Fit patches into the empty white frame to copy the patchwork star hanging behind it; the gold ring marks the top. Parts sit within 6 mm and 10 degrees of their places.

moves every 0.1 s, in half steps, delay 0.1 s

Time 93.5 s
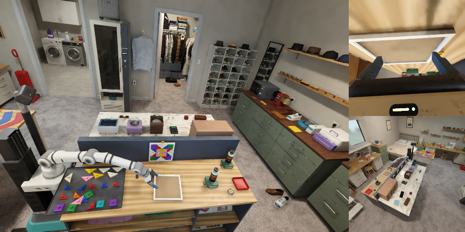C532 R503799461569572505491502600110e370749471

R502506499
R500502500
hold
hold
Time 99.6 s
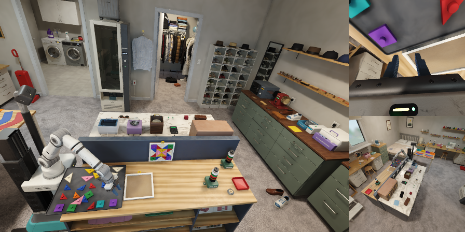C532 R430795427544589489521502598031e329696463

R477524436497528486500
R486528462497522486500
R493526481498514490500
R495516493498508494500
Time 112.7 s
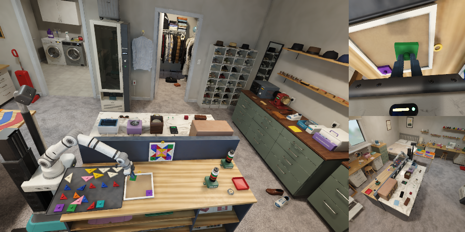C532 R454793467536593502494500600014e343706475

R604504551501480497500
R596508548501480497500
R582514538501482497500
R559518527501486497500
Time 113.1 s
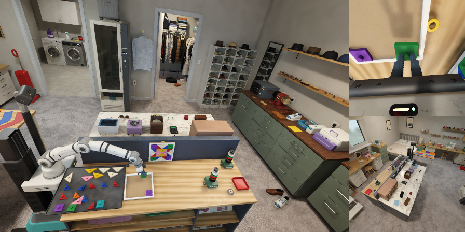C532 R474794476535593508480500598014e359725477

R537520519501490497500
R518514508499494498500
R507508502499496498500
hold
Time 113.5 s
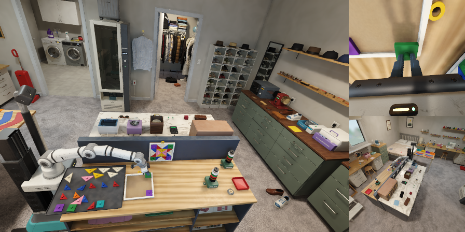C532 R481798479536593510473500596014e367740478

hold
hold
R498506501
R498514501502502499500
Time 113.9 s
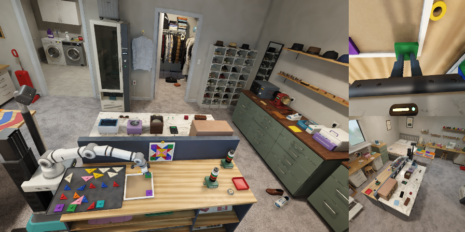C532 R481798479536593510473500596014e367740478

R498520501
R500520500
R501518502
R501516504
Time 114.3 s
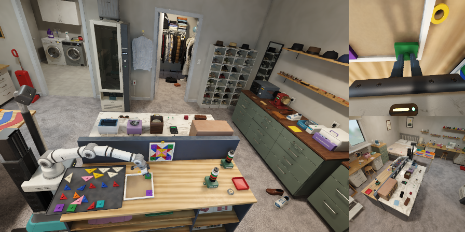C532 R481802480536593511474499597014e367740478

R501512504
R501508504
R501504502
hold
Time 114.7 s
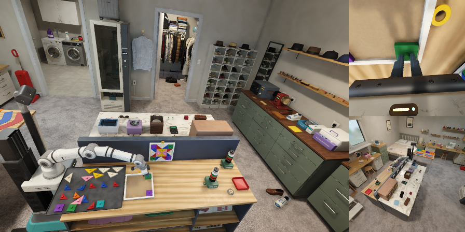C532 R481805480536593511474499597014e367741479

hold
R500500500500500500512
hold
hold
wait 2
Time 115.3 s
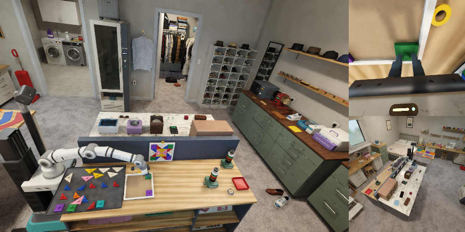C532 R481805480536593511474499597025e367741479

hold
R499496498
R499484498
R497470497
R481458488499502503500
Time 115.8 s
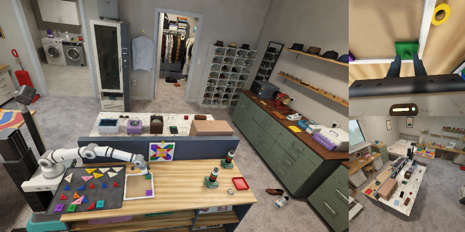C532 R481803480536593511474499597026e367741479

R461456474498504505500
R432460454498508507500
R411472443498510507500
R398484437498510507500
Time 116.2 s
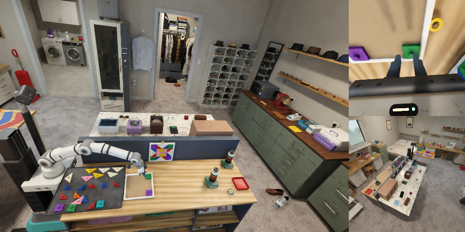C532 R472795474534594508478499597026e362730477

R396494436499512509500
R396500436499512509500
R398500435497512510500
R398500435497512510500
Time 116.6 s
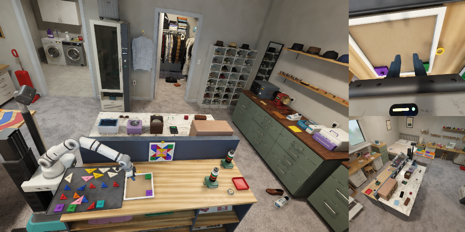C532 R451794461530595505485499599026e347711472

R398500435499514509500
R398500435499516509500
R398498435499516509500
R398500435500516511500
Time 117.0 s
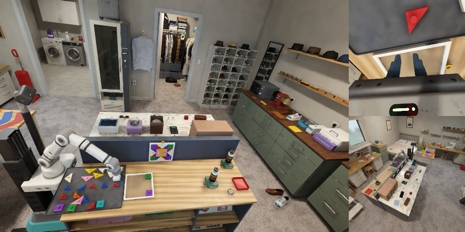C532 R430794448525597502496500600026e335700468

R399500434500516511500
R400500436500518511500
R400500436499520509500
R398500435501520508500
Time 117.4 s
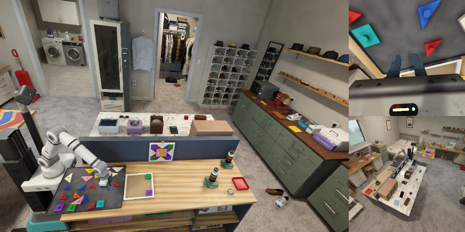C532 R409794435518598499508499600026e323693465

R398500435501520508500
R399500434502522510500
R399500434500524511500
R399500434502524510500
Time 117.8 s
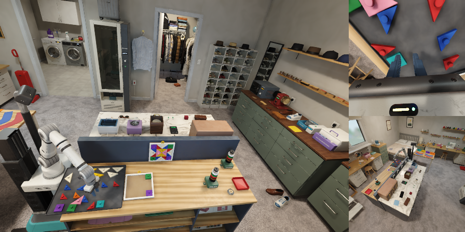C532 R388794423513599498523499597026e312688463

R398500437501524508500
R400504436501526508500
R403512438502526510500
R417522447503524509500
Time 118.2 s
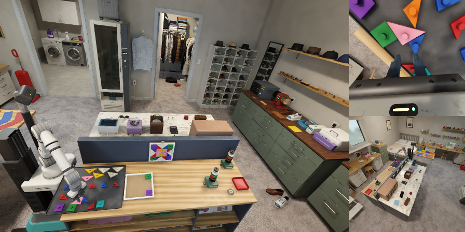C532 R368795410507600497539500592026e303685461

R436532459503518509500
R463534475503510508500
R483532487502506506500
R494518496
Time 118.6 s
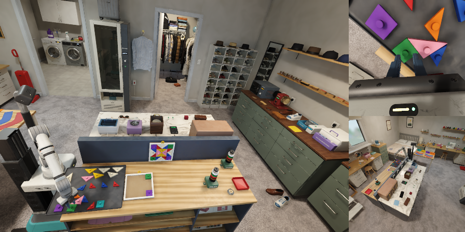C532 R356801403501600500549500587026e302686456

hold
R500500500
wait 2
R500514500499498498500
R500526500
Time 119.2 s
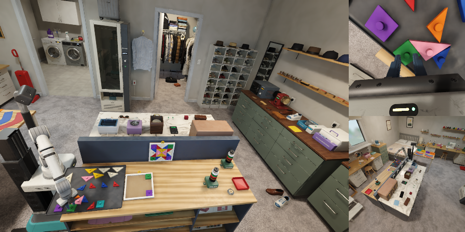C532 R356803402500600500550500587026e303687454

R500522500
hold
hold
R500500500500500500474
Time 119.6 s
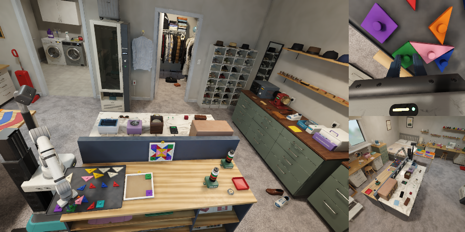C532 R356806402501600499549500587026e304688453

hold
hold
hold
hold
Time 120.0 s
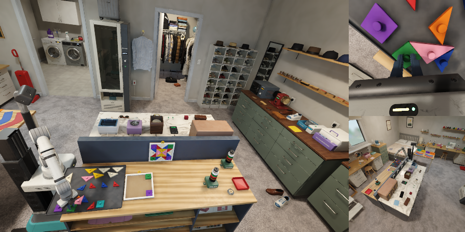C532 R356806402501600499549500587015e304688453

hold
R500498500
R500486500
R502470499
R514454503
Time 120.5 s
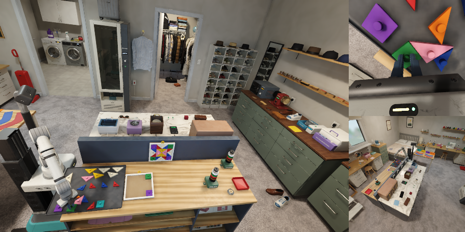C532 R356805402501600499549500587014e304687453

R534446511
R566452523501494502500
R593466534501490502500
R611484541500488500500
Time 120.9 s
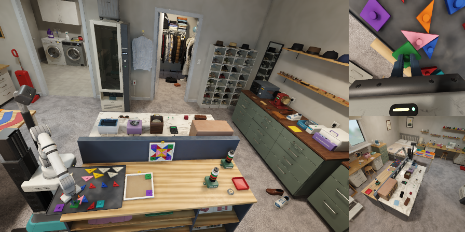C532 R365795405501600499547500588014e303686457

R613494542500490500500
R613498542500492500500
R614500539502492499500
R615500541501492497500
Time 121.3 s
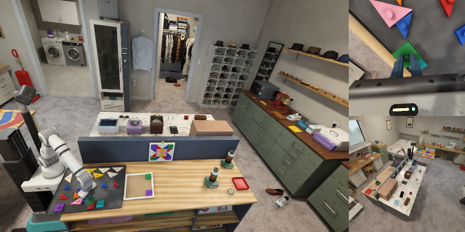C532 R388794413500600499541501591014e315691457

R614500539499494498500
R615500541499496498500
R613500542
R613500542502498499500
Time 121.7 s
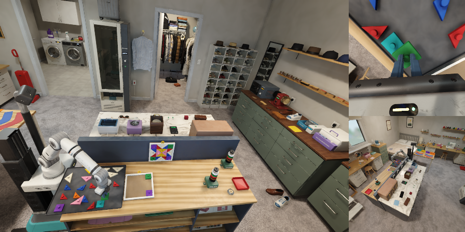C532 R411794421500600499538500593014e330699457

R613500542500498500500
R615504541
R610506539
R597512533499502498500
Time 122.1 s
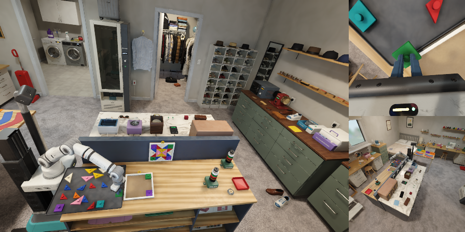C532 R435794430500600499537501593014e346713458

R578516527499504498500
R551522518501506497500
R529522511
R511514502500504500500
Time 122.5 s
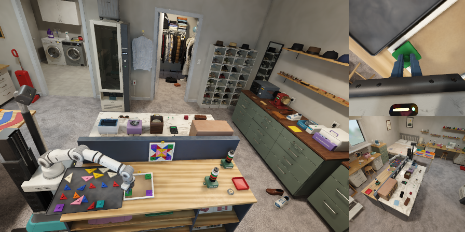C532 R449798434500600500540500592014e358729460

R503504501500502500500
hold
hold
hold
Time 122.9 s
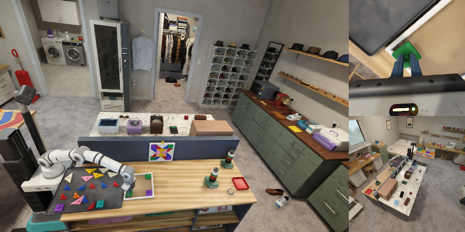C532 R449799435500600500541500591014e360731460

R500508500
R498518501499498498500
R498524501
R498520501
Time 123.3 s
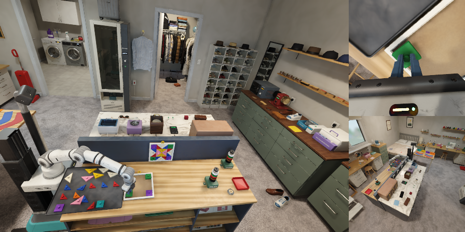C532 R449802435501600500540500592014e360731460

R499518498
R499516496
R497512497
R497508497
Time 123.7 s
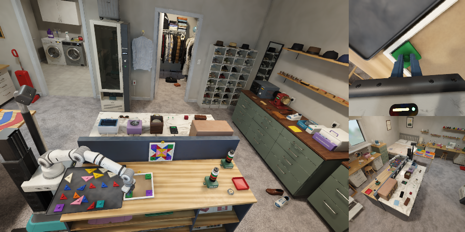C532 R449805434501600499540500592014e360731459

hold
hold
R500500500500500500513
hold
R500500500
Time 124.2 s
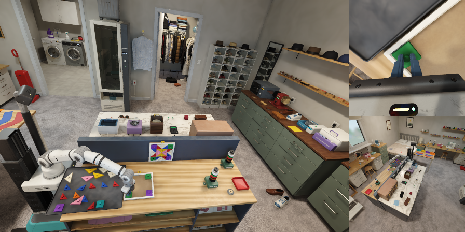C532 R449806434501600500540500592014e360731459

hold
hold
hold
R500498500
R499486498
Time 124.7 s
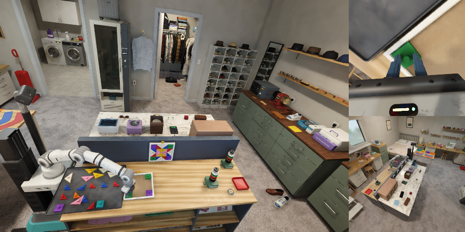C532 R449806434501600500540500592027e360731459

R497472497
R483456494500502500500
R462450488500504500500
R430454479500508500500
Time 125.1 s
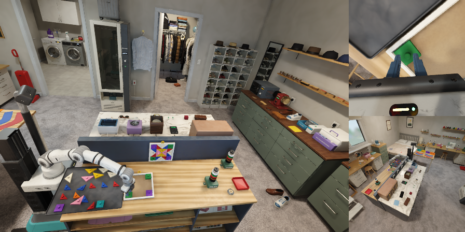C532 R448801434501600500540500592027e358729459

R404468471500510500500
R390484468501512502500
R388492466501512502500
R388498466501514502500
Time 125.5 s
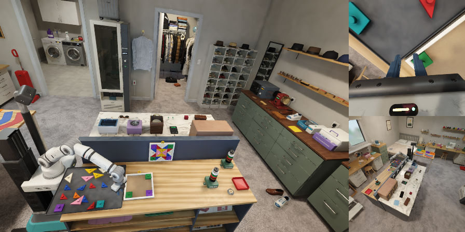C532 R431794429501600500546500589027e345711458

R386498467500514500500
R385500465498516501500
R388500466499516503500
R390500466501518502500
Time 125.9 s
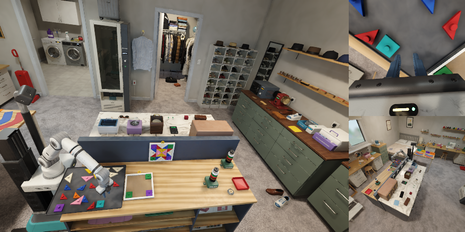C532 R408794422501600499555500584027e329698458

R390498466501518502500
R388498466500520500500
R388500466500520500500
R388500466501522502500
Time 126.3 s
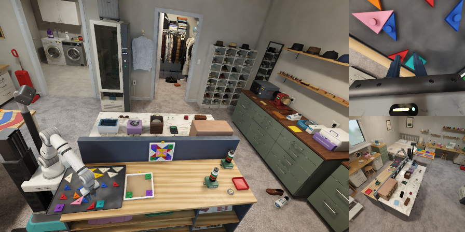C532 R385794415501600499565500576027e315690458

R388500466501522502500
R390500466501524502500
R390500466498526501500
R390504466498528501500
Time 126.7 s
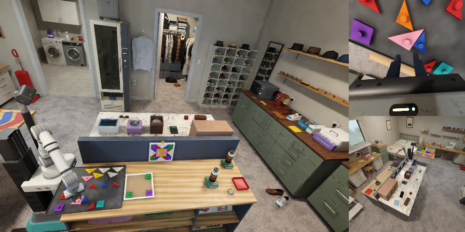C532 R362794409501600500576499565027e302685459

R392512467501528502500
R409522472501524502500
R430532479501518502500
R459532487498512501500
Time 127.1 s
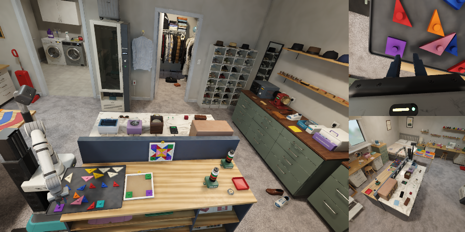C532 R341797402501600500587499549027e292683461

R480530492
R495518498
R498508501501502502500
hold
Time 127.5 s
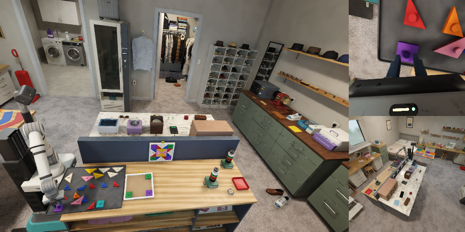C532 R335802401501600499589500545027e292683458

hold
R500514500499498498500
R500526500
R500522500
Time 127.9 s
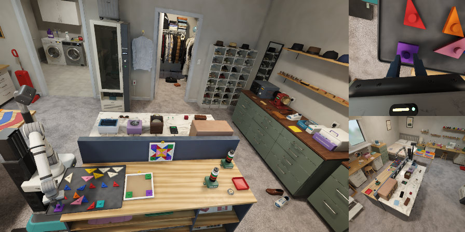C532 R335803401501600499590500544027e293683458

hold
hold
R500500500500500500473
hold
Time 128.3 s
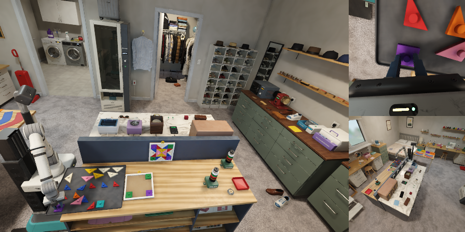C532 R335806401501600499590499545027e294684456

hold
hold
hold
hold
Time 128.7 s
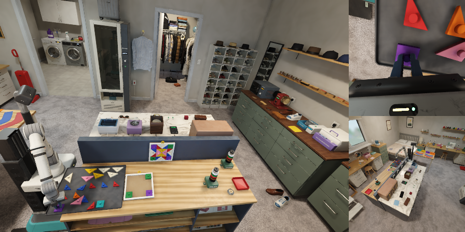C532 R335806401501600499590499545014e294684456

hold
R500498500
R500496500
R500486500
R502474499
R511456507500492500500
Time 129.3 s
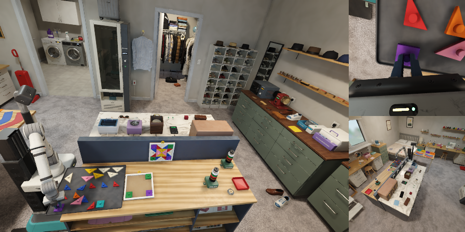C532 R335805401501600499590499545014e293684457

R525446516500484500500
R552452537501470502500
R579466552501460502500
R594482564500454500500
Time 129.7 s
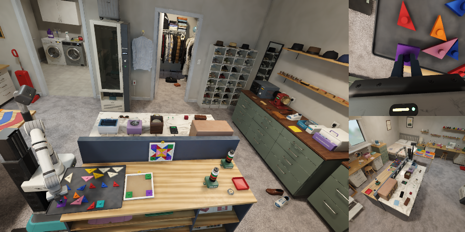C532 R342795406500600499582500557014e291682462

R594492566500452500500
R594498566502452499500
R596500565502454499500
R596502565502456499500
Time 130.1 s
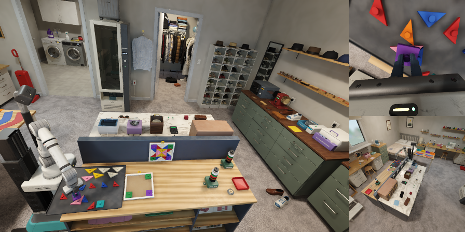C532 R362793419500600499559501581014e298683465

R594500566501456497500
R596500565501458497500
R596500565500460500500
R596502565500460500500
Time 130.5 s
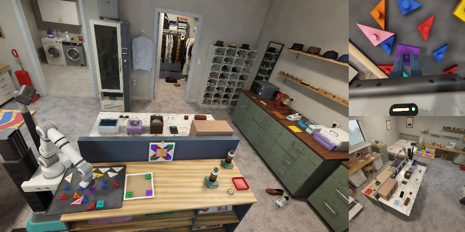C532 R381793432500600500532500595014e307685466

R596502565500462500500
R594498564502464499500
R594500566502464499500
R594500566502464499500
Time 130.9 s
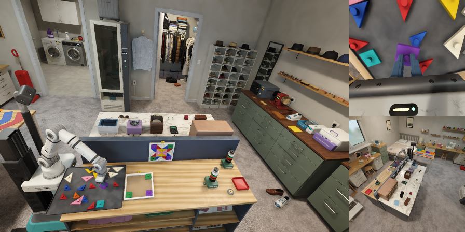C532 R401793445500600500506500600014e320691468

R594500566499466498500
R595500563499468498500
R596500565500468500500
R596502565502470499500
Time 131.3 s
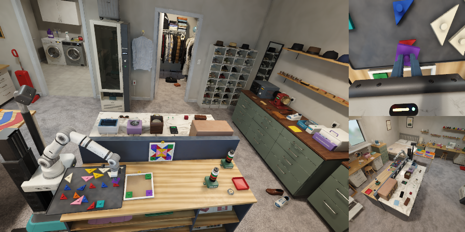C532 R420793458500600499482501598014e333698472

R594506564502470499500
R579512554501472497500
R563518543499476498500
R540522528500482500500
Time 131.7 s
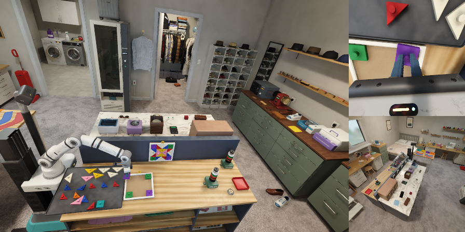C532 R438795469500600500462500593014e347710476

R525522516500486500500
R511516507
hold
hold
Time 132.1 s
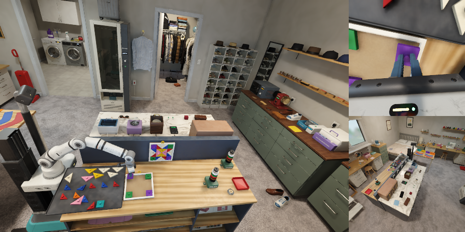C532 R443799473500600500455500589014e353716478

hold
R498508501502500499500
R498518501
R498522501
R500522500
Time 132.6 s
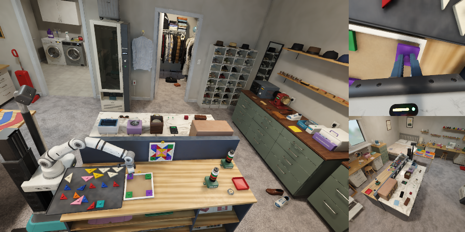C532 R443801473500600500455500589014e353716478

R498518501
R496516501
R497512503
R497508503
